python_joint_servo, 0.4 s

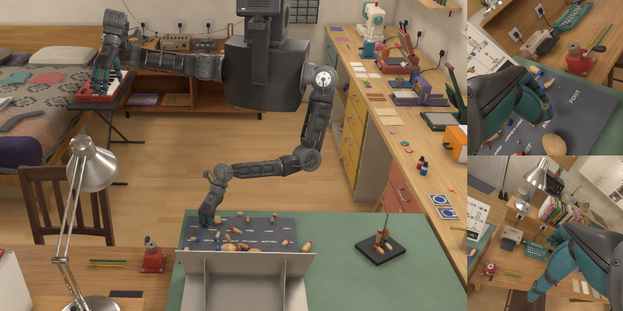R joints 107 79 -67 103 -93 94 -156, 479 -434 610, 0 0 -100, 100 0 0, 96, tips 15 -12 123, 21 106 124, 4 106 125, -13 107 122. L joints 19 0 -60 83 -11 -67 53, 449 -121 42, 0 -3 -100, -98 21 -1, 6, tips 15 -30 124, 16 -59 125, 7 -44 68, -10 -40 60. Torso joints 762. Base. Camera 1705 370 1186, -82 -24 -52, -29 96 0
right.servo_j([1.866, 1.375, -1.162, 1.802, -1.620, 1.649, -2.730])
right.gripper.move(0.096)
right.move_thumb(0.015, -0.012, 0.123)
right.move_index(0.021, 0.106, 0.124)
right.move_middle(0.004, 0.106, 0.125)
right.move_ring(-0.013, 0.107, 0.122)
left.servo_j([0.338, -0.002, -1.045, 1.455, -0.197, -1.174, 0.922])
left.gripper.move(0.006)
left.move_thumb(0.015, -0.030, 0.124)
left.move_index(0.016, -0.059, 0.125)
left.move_middle(0.007, -0.044, 0.068)
left.move_ring(-0.010, -0.040, 0.060)
torso.move(0.762)
base.move(0.000, 0.000, 0.000)

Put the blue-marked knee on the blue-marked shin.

left.servo_j([0.342, 0.000, -1.037, 1.498, -0.186, -1.215, 0.903])
left.gripper.move(0.000)
left.move_thumb(0.016, -0.037, 0.123)
left.move_index(0.016, -0.053, 0.123)
left.move_middle(0.007, -0.044, 0.064)
left.move_ring(-0.010, -0.041, 0.058)
